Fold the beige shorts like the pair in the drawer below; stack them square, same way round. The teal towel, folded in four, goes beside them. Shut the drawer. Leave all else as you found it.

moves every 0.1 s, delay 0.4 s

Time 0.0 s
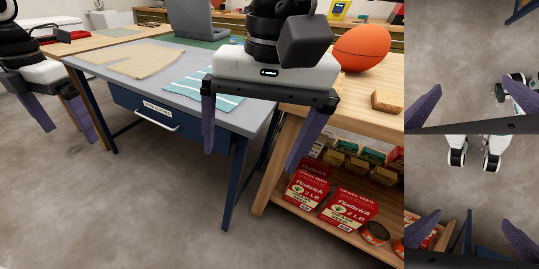C540 R526554302500600500405500531128e591499267 L424566332500600500595500469128e381504271 E518540

hold
R500498500 L500498500
R500493500e500493500 L500493500e500493500
R500487500e500486500 L500487500e500486500
R500481500e500481500 L500481500e500481500
R500477500e499479500 L500477500e501479500
R500475500e499478500 L500475500e501478500
R500477500e499479500 L500477500e500478500
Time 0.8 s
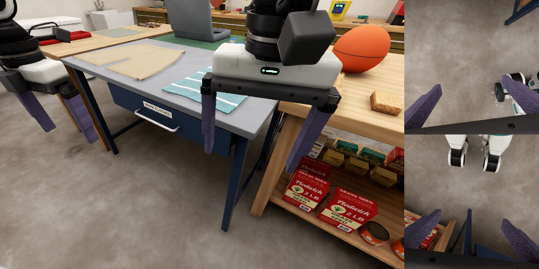C540 R526554302500600500405500531128e591499267 L425566332500600500595500469128e381504271 E518540

R500479500e500479500 L500479500e500479500
R500480500e500480500 L500481500e500480500
R500481500e500480500 L500481500e500480500
R500481500e500480500 L500480500e500480500
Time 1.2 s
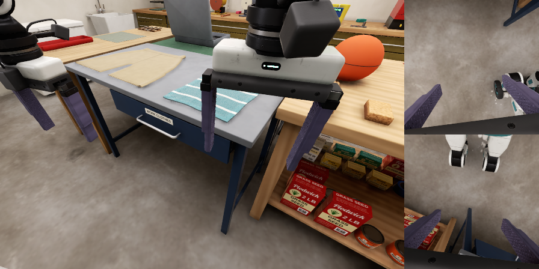C540 R526552302500600500405500531128e591498267 L424564332500600500595500469128e381503271 E518540

R500481500e500480500 L500480500e500480500
R500481500e500481500 L500482500e500481500
R500481500e500481500 L500482500e500481500
R500481500e500481500 L500481500e500481500
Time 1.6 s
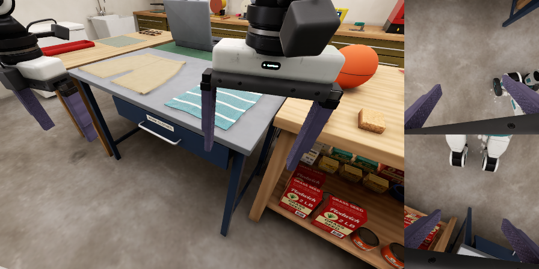C540 R526552302500600500405500531128e591498267 L424564332500600500595500469128e381503271 E518540

R500481500e500481500 L500481500e500481500
R500483500e500482500 L500482500e499482500
R500487500e501483501 L500486500e499484500
R500493500e501489501 L500493500e499490501
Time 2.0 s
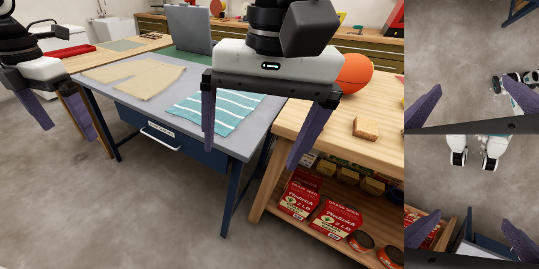C540 R526552302500600500405500531128e591498267 L424564332500600500595500469128e382503271 E518540

Le499497500
hold
R500499500
hold
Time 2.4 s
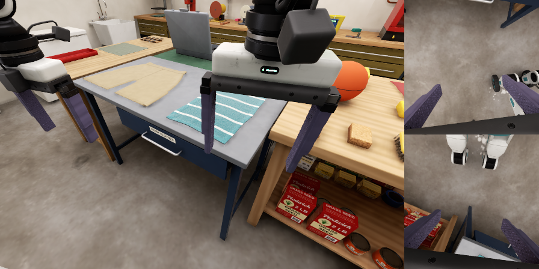C540 R526554302500600500405500531128e591499267 L425566332500600500595500469128e381504271 E518540

hold
E508501
E532502
E564504
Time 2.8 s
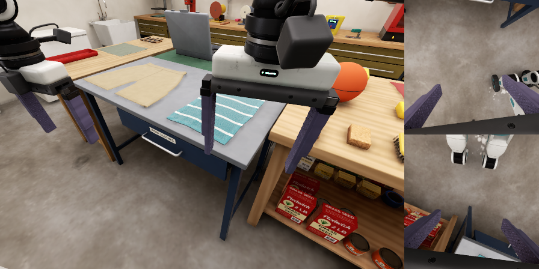C540 R526554302500600500405500531128e591499267 L424566332500600500595500469128e381504271 E518540

E595506
E612508
E611508
E591507
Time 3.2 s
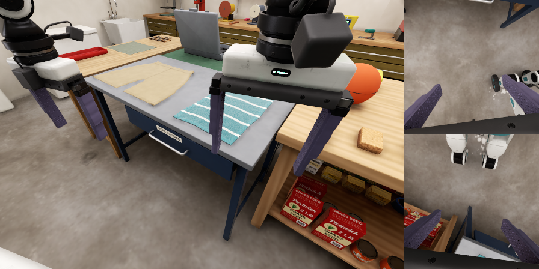C540 R534554299500600500409500542128e595499257 L437566341500600500591500458128e387504285 E525541

E558504
hold
hold
hold
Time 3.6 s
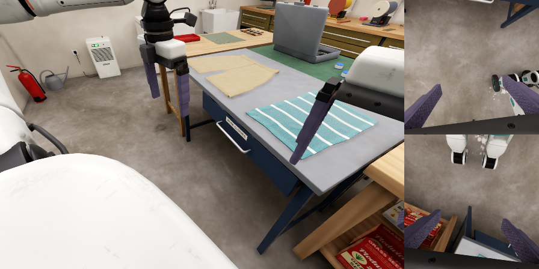C542 R563553279500600500438500579128e598498214 L495565360500600500562500422128e425503333 E551543

hold
hold
hold
hold
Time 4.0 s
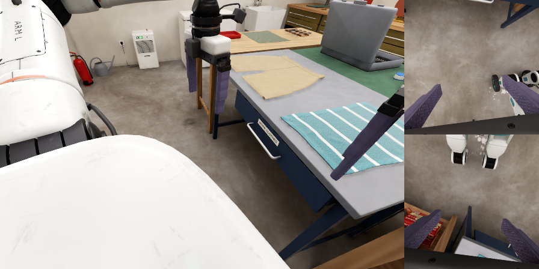C543 R567553273500600500446500584128e596498205 L508565361500600500554500416128e436503341 E557543

B500500503
B500500510
B500500519
B500500526
L499500500 B500500533
L499500500 B500500541
R499500501 L499500500 B500500548
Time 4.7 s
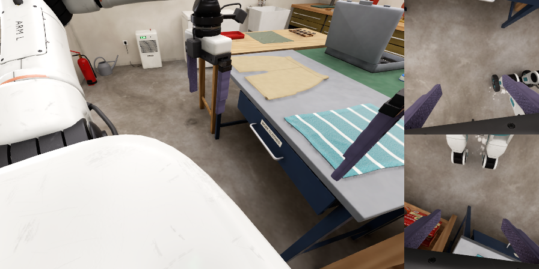C543 R567553273500600500446500584128e596498205 L508565361500600500554500416128e436503341 E557543

R499500501 L499500500 B500500553
L499500500 B500500559
B500500564
B500500569
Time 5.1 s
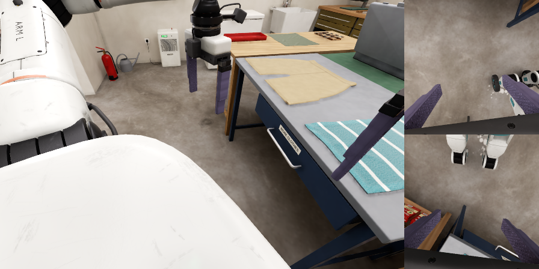C543 R567553273500600500446500584128e596498205 L508565361500600500554500416128e436503341 E557543

B500500572
B500500576
B500500578
L499500500 B500500580
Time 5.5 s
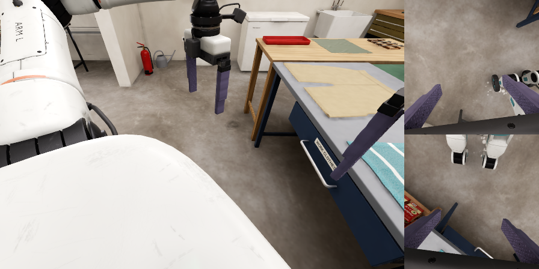C543 R567553273500600500446500584128e596498205 L508565360500600500554500416128e436504341 E557543

B500500580
B500500581
B500500580
B500500579
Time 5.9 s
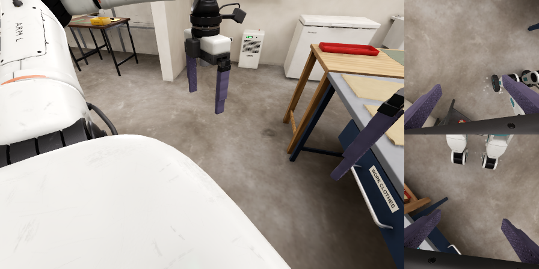C543 R567553273500600500446500584128e596498205 L508565361500600500554500416128e435504341 E557543

B500500576
B500500573
B500500570
B500500566
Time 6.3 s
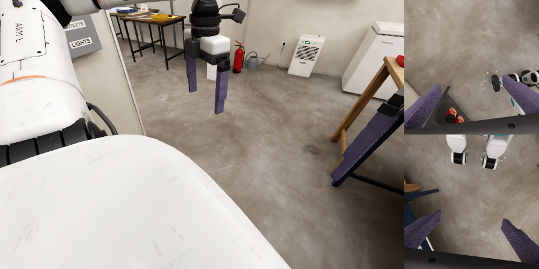C543 R567553273500600500446500584128e596498205 L508565360500600500554500416128e435504341 E557543

B500500561
B500500555
L501500500 B500500549
B500500543
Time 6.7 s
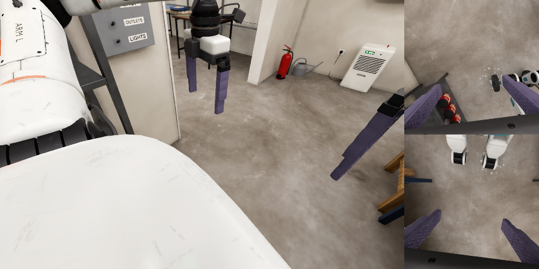C543 R567553273500600500446500584128e596498205 L508565360500600500554500416128e435504341 E557543

B500500536
B500500528
B500500521
L501500499 B500500513
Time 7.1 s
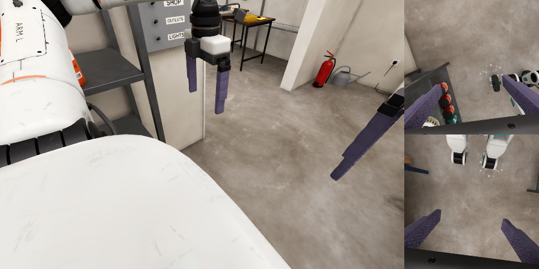C543 R567553273500600500446500584128e596498205 L508565361500600500554500416128e436504341 E557543

R501500499 B500500505
L501500500 B502500501
B506500500
B511500500
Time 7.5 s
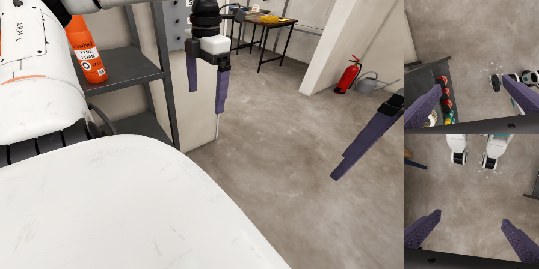C543 R567553273500600500446500584128e596498205 L508565360500600500554500416128e436503341 E557543

B515500500
B519500500
B524500500
B529500500
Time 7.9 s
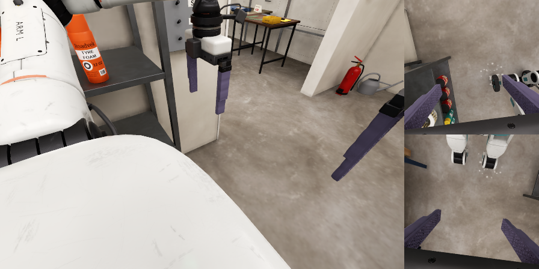C543 R568553273500600500446500584128e596498205 L508565360500600500554500416128e436503341 E557543

B532500500
B536500499
B540500499
B544500500
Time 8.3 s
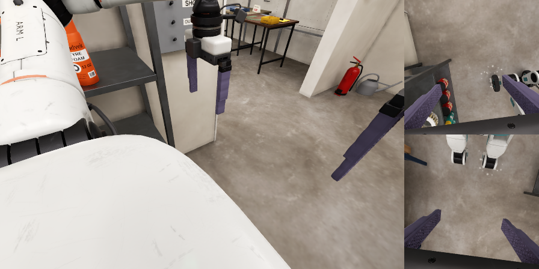C543 R567553273500600500446500584128e596498205 L508565361500600500554500416128e436503341 E557543

B547500500
B551500500
B554500500
B557500500
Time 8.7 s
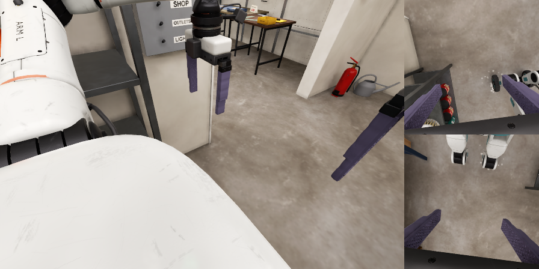C543 R567553273500600500446500584128e596498205 L508565360500600500554500416128e436503341 E557543

B559500499
B562500499
B564500500
B567500500
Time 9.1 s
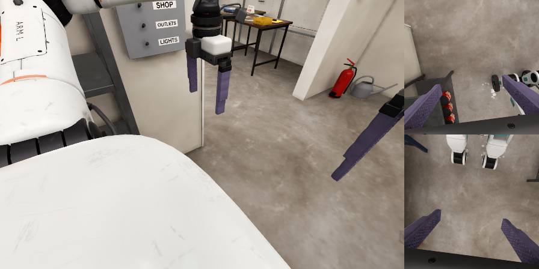C543 R567553273500600500446500584128e596498205 L508565360500600500554500416128e436503341 E557543

B568500499
B570500499
B571500500
B572500500
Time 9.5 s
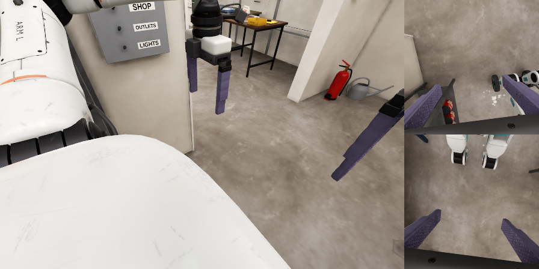C543 R567553273500600500446500584128e596498205 L508565360500600500554500416128e436503341 E557543

B572500500
B573500499
B574500499
B573500500
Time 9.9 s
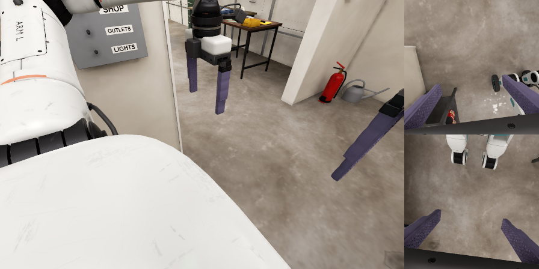C543 R567553273500600500446500584128e596498205 L508565360500600500554500416128e436503341 E557543

B573500500
B572500500
B571500499
B570500499
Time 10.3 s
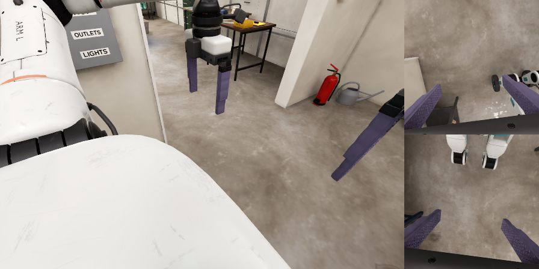C543 R567553273500600500446500584128e596498205 L508565360500600500554500416128e436503341 E557543

B568500500
B566500500
B565500500
B563500499
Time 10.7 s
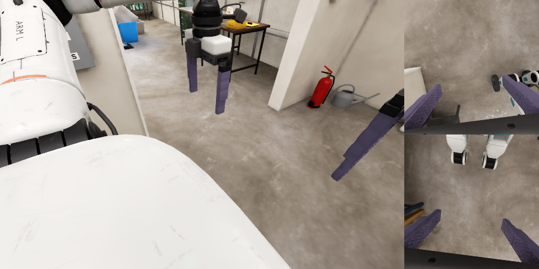C543 R567553273500600500446500584128e596498205 L508565360500600500554500416128e436503341 E557543

B560500499
B557500500
B554500500
B551500500
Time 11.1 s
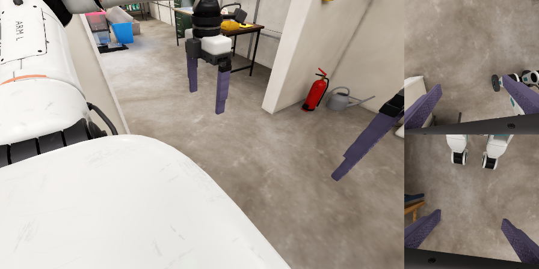C543 R567553273500600500446500584128e596498205 L508565360500600500554500416128e436503341 E557543

B548500500
B544500500
B540500499
B536500499
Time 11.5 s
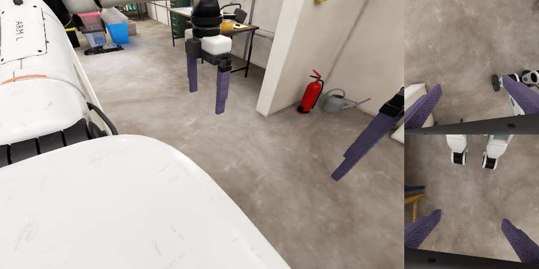C543 R567553273500600500446500584128e596498205 L508565360500600500554500416128e436503341 E557543

B533500500
B529500500
B524500500
B520500500
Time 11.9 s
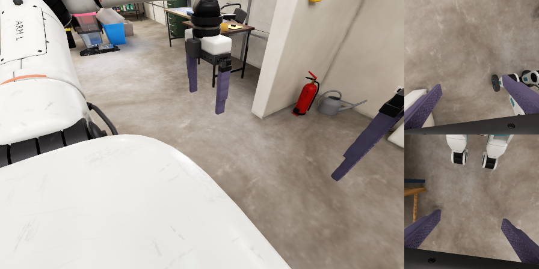C543 R567553273500600500446500584128e596498205 L508565360500600500554500416128e436503341 E557543

B516500500
B511500500
B506500500
hold
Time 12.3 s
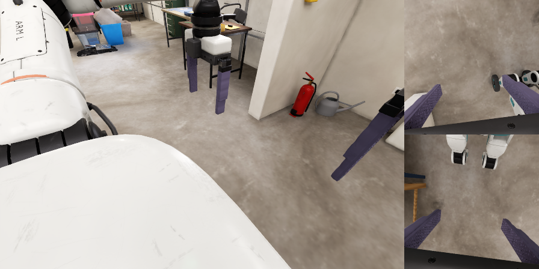C543 R567553273500600500446500584128e596498205 L508565360500600500554500416128e436503341 E557543

B500500497
B500500492
B500500487
B500500481
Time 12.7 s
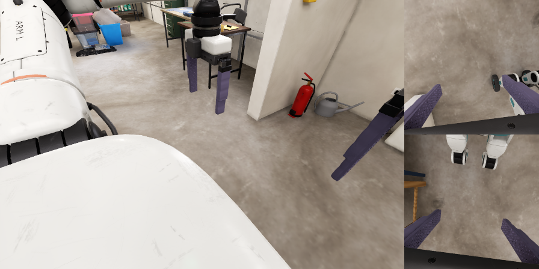C543 R567553273500600500446500584128e596498205 L508565360500600500554500416128e436503341 E557543

B500500476
L501499500 B501500472
B501500467
L501500500 B500500462
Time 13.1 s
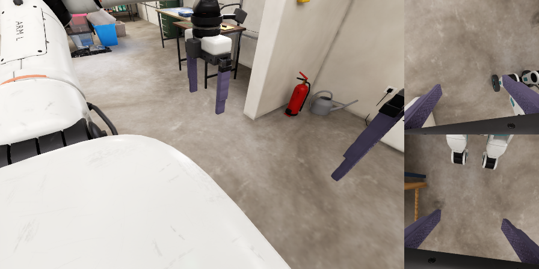C543 R567553273500600500446500584128e596498205 L508565360500600500554500416128e436503341 E557543

R500500499 B500500457
B500500453
B500500449
B500500445
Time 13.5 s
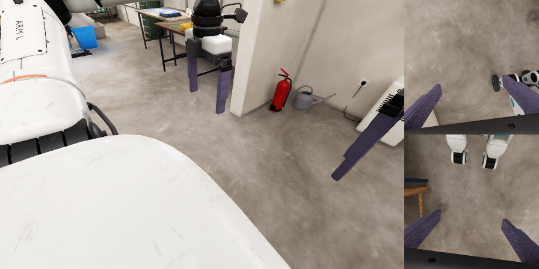C543 R567553273500600500446500584128e596498204 L509565360500600500554500416128e436503341 E557543

B500500441
L501500500 B500500437
B500500434
B500500431
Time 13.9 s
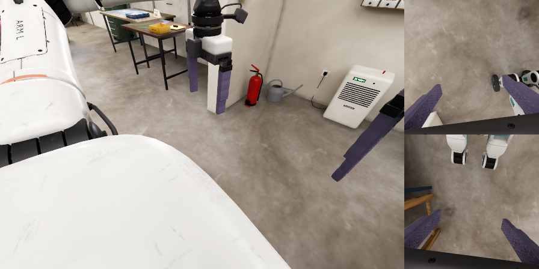C543 R567553273500600500446500584128e596498204 L509565360500600500554500416128e437503341 E557543

B500500428
B500500425
R501500499 B500500423
B500500421
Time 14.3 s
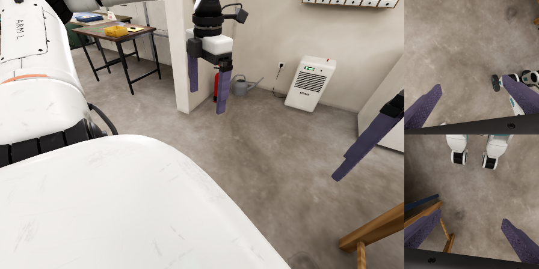C543 R567553273500600500446500584128e596498204 L509565360500600500554500416128e437502341 E557543

R500500500 B500500420
B500500418
B500500417
B500500417
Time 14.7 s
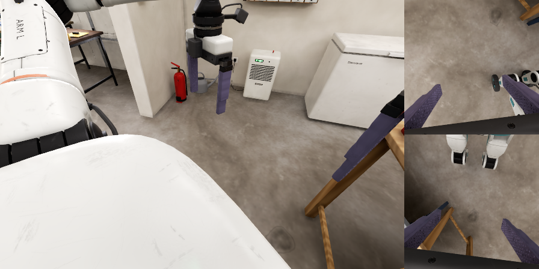C543 R568553273500600500446500584128e596498204 L509565360500600500554500416128e437502341 E557543

B500500416
B500500416
B500500416
B500500417
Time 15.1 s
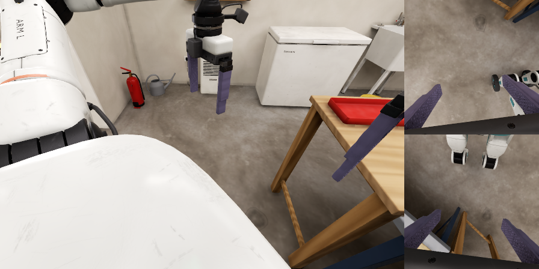C543 R568553273500600500446500584128e596498204 L509565360500600500554500416128e437502341 E557543

B500500418
B500500419
B500500421
B500500423
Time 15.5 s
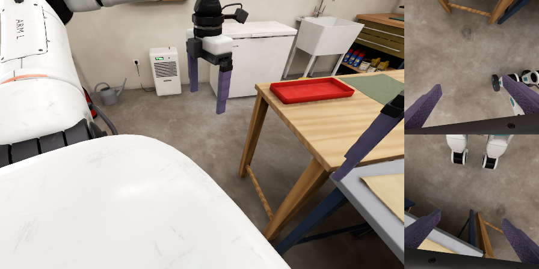C543 R568553273500600500446500584128e596498204 L509565360500600500554500416128e437502341 E557543

B500500425
B500500427
B500500430
B500500433
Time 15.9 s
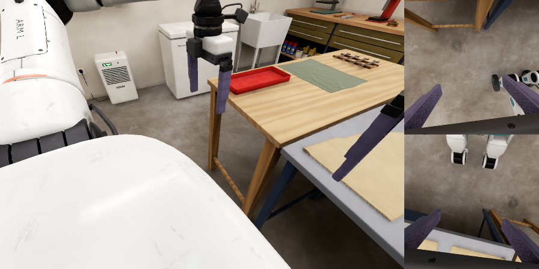C543 R568553273500600500446500584128e596498204 L509565360500600500554500416128e437502341 E557543

B500500436
B500500440
B500500443
B500500447
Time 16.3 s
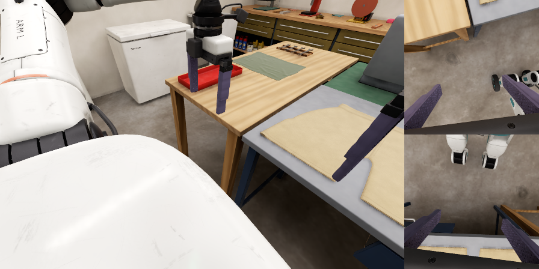C543 R568553273500600500446500584128e596498204 L509565360500600500554500416128e437502341 E557543

B500500452
L499500500 B500500456
B500500460
B500500465
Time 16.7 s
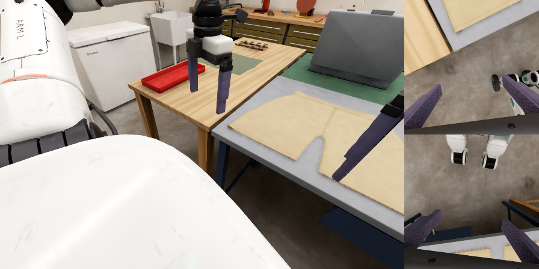C543 R568553273500600500446500584128e596498204 L509565360500600500554500416128e437502341 E557543

B500500470
R499500501 B500500475
B500500480
B500500486
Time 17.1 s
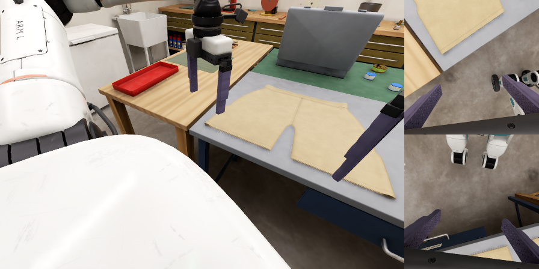C543 R568553273500600500446500584128e596498204 L509565360500600500554500416128e436503341 E557543

L499500500 B500500491
B500500495
hold
hold
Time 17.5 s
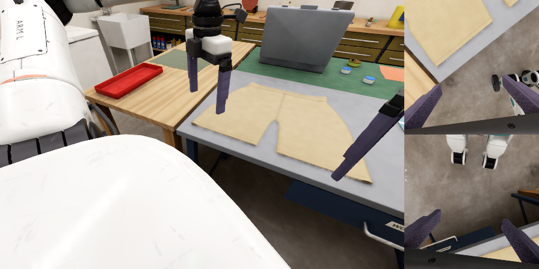C543 R567553273500600500446500584128e596498205 L509565360500600500554500416128e436503341 E557543

hold
E489500
E464500
E431500
E399500
E377500
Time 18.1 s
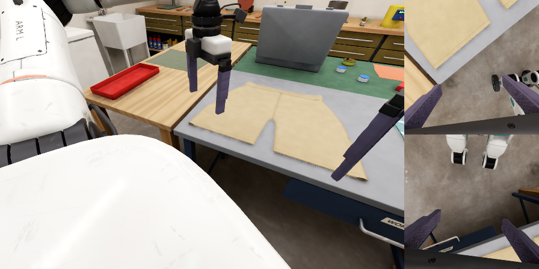C543 R567553273500600500446500584128e596498205 L508565360500600500554500416128e436503341 E557543

E370500
E378500
E401500
E435500
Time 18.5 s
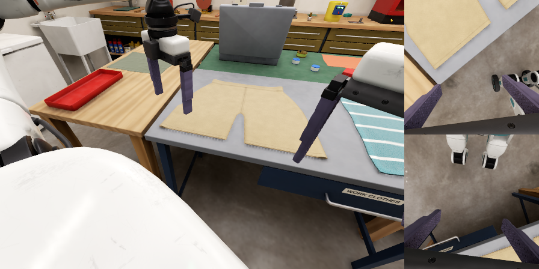C543 R551553290500600500423500563128e599498234 L467565355500600500577500437128e405503314 E539543

hold
hold
hold
hold
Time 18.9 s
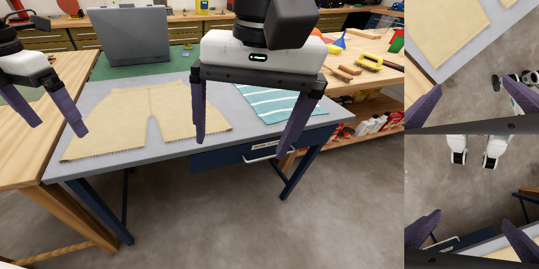C543 R515553304500600500402500518128e585498279 L411565320500600500598500482128e376503254 E510543

hold
hold
R507514510503504504460
R513528520506509508460
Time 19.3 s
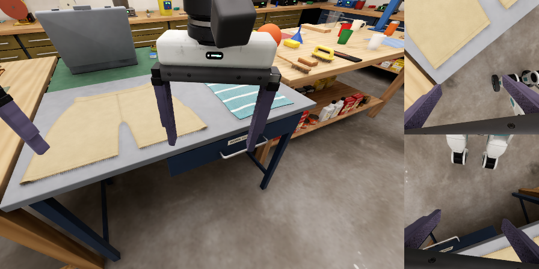C543 R510553305500600500401500510128e581498285 L404565313500600500599500490128e375503244 E506543

R517532523507510510460
R516532523507510510500
R515531523507510510460
R516531523506510509460
R516531523506510509500
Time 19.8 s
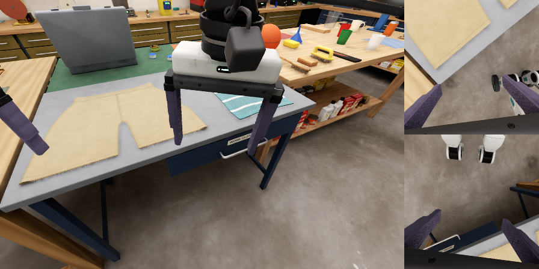C543 R513561310492600506402491519122e592504285 L404565313500600500599500490128e375503244 E506543

R516531523507510510500
R516531523507510510500e527520486
R517531523507510509500e522520487
R517530523507510509500
